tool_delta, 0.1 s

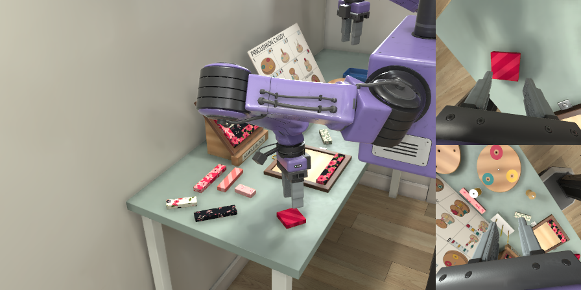R 408 424 1392, 0 100 0, 45 0 -89, 35. L 151 680 894, 4 98 -17, -19 18 97, 54. Base. Camera 737, -3 50 87, 100 6 0

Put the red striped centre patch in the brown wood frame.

R500500500 L511490504501497483500 B500500500
